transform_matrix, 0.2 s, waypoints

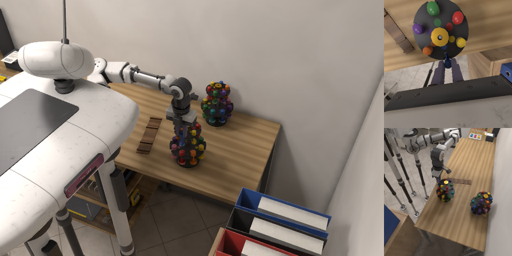R 546 -147 212, 1 0 -100, 8 -100 0, 17. Base. Camera -402 -706 1256, 65 35 -68, 48 -88 0
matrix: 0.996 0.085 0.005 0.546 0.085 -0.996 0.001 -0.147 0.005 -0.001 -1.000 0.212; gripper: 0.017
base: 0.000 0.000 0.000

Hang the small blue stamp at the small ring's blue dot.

matrix: 0.996 0.085 0.006 0.561 0.085 -0.996 0.000 -0.146 0.006 0.000 -1.000 0.209; gripper: 0.008
